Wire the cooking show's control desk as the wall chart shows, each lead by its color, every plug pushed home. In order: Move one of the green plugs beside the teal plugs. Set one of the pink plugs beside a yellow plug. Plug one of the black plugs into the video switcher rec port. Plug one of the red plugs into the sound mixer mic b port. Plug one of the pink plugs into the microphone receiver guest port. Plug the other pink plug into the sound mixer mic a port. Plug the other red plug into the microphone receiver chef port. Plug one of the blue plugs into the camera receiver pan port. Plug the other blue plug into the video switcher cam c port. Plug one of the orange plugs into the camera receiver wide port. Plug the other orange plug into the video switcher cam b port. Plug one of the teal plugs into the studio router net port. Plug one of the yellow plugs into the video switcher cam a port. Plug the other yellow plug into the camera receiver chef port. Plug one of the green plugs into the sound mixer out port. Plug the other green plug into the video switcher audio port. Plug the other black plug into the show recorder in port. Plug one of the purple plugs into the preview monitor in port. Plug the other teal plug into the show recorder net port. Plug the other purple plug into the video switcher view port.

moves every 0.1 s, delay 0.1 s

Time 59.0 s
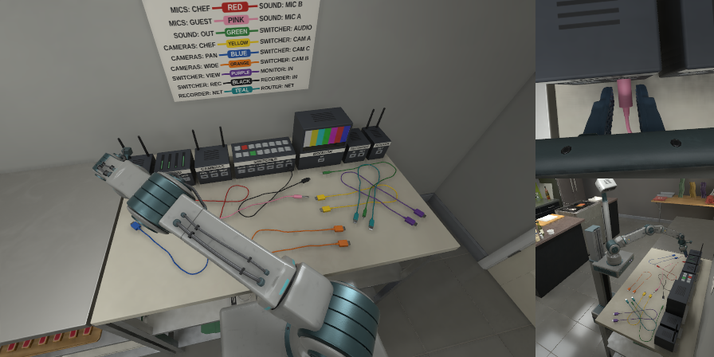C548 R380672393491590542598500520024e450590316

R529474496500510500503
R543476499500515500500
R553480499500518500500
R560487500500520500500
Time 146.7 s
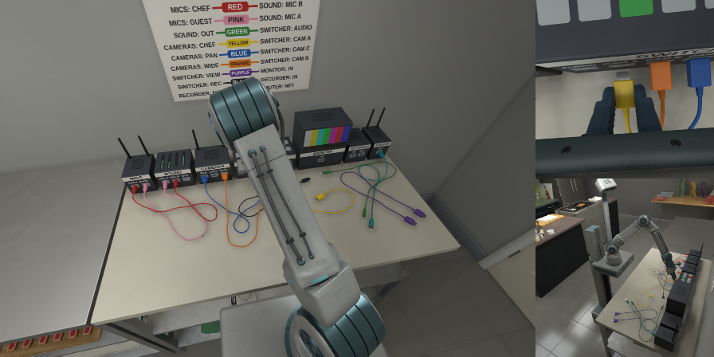C548 R483673412492591541598500519020e490553332

R499500504
R499500505
R499500507
R498500509
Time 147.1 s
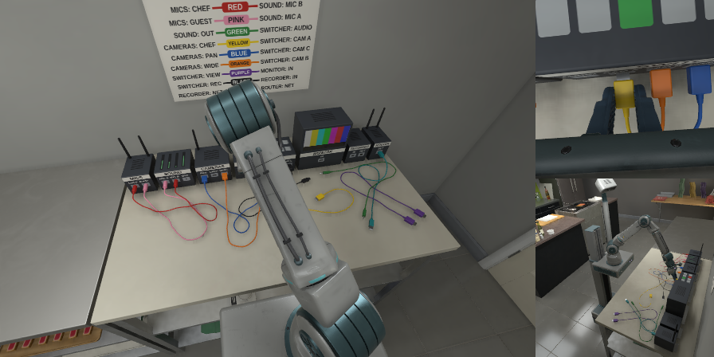C548 R482673414492591541598500519020e489554333

R498500512
R498500513
R499500510502500500500
hold
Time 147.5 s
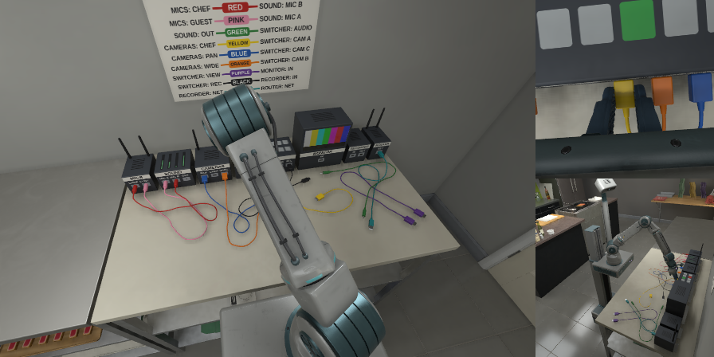C548 R482673417492592539598500519020e487556334

R499500505
R500500500
R500500499
hold
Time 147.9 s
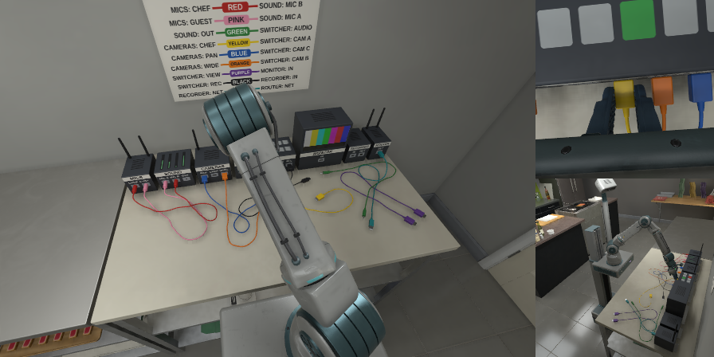C548 R482673416492591541598500519020e488555333

hold
R501500500500500500514
R501500500500500500510
hold
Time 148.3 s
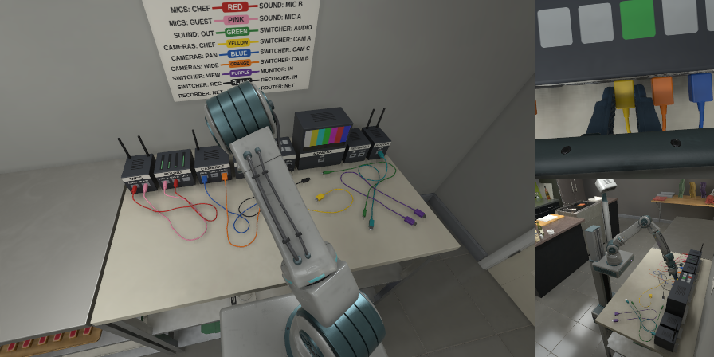C548 R482673416492591541598500519031e489555333

hold
R500494497
R502485493
R508479490500495500503
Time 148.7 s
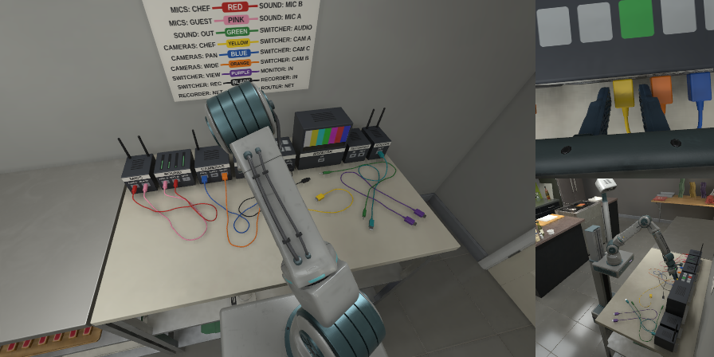C548 R482672415492591541598500519030e489554332

R517478490500488500500
R526480492499482500500
R530483492499477500500
R532486491500474500504e554485502
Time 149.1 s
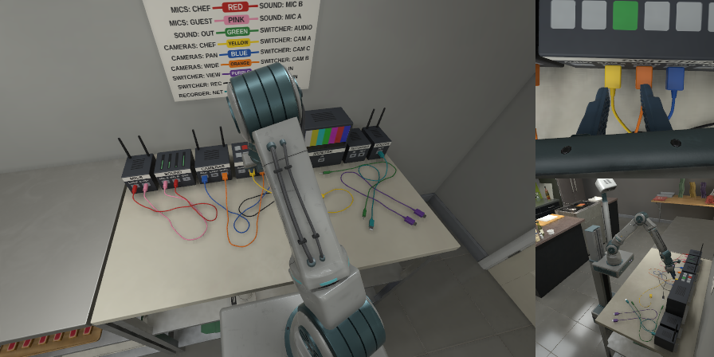C548 R489663412486591540594499535033e501545330

R536489490500472501500
R539493490499471501500
R542497490499470500500
R542500489500469500500
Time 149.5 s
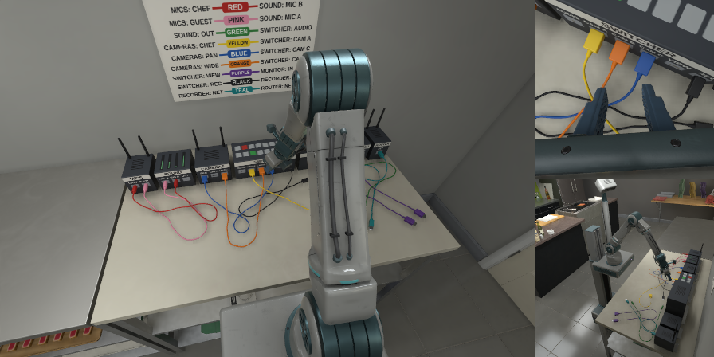C548 R504658408471591531572500569037e524540331

R543501489500469501500
R544502489499470501500
R544503489499470500500
R542504489500469500500e523513510
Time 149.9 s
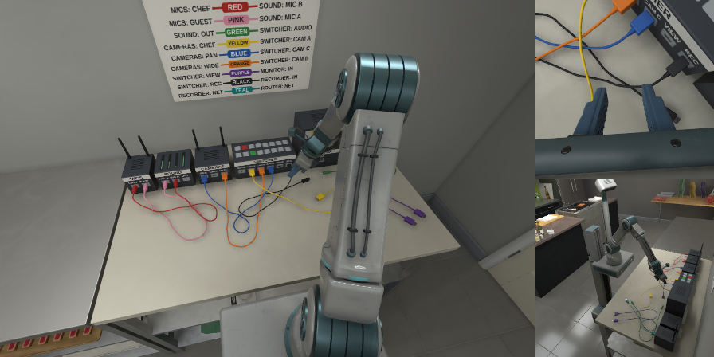C548 R523658403460591514534500594037e541543333

R543504489500469500500
R542505489499470500500
R540506489499470500500
R533509490500471500500
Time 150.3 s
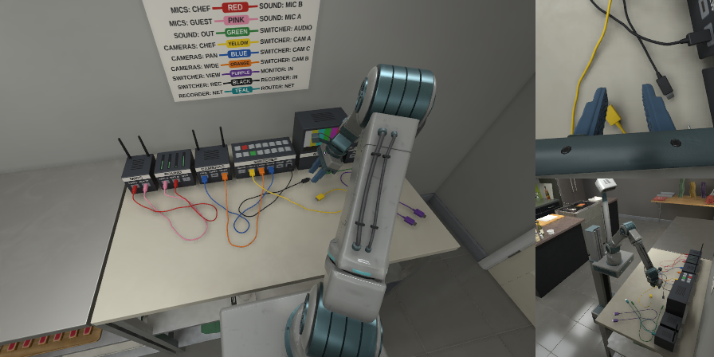C548 R542660399458591495488500599037e551549338

R524513491500472500500
R514516493500477500500
R504516496500483500500
R498512498500490499500
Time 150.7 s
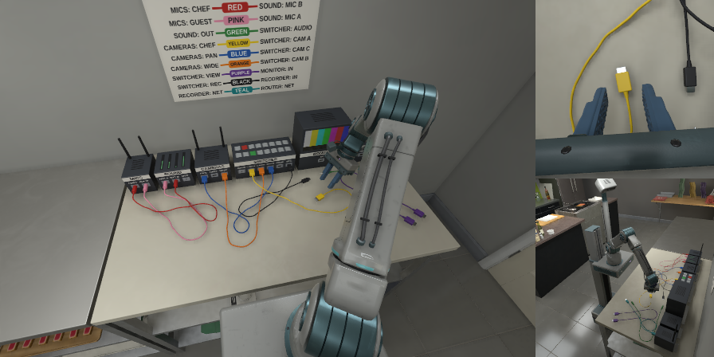C548 R553666395463590479449500586037e557556342

R498505499
hold
R500500500500500500500
hold
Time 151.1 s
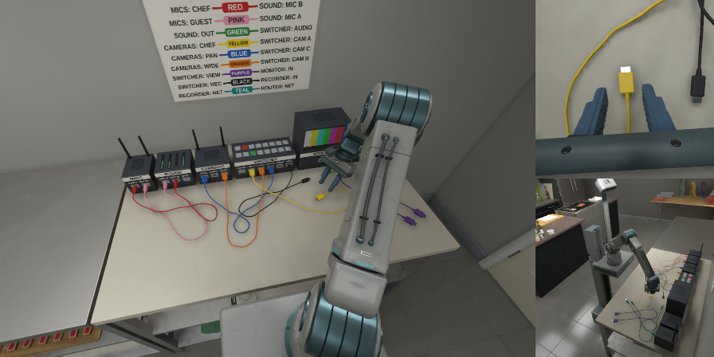C548 R552669394466591475442500581037e557558344

R498503500500500500497
R498509498
R496518497
R494525497500501500500
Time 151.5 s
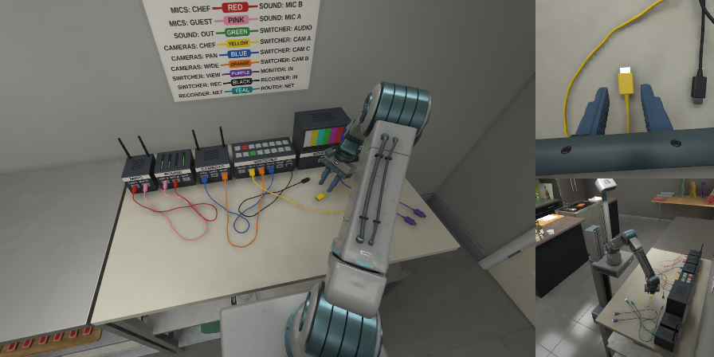C548 R552671394466591475441500581034e557559345

R494525498
R496521498e499511508
R498514498e498508506
R500508499
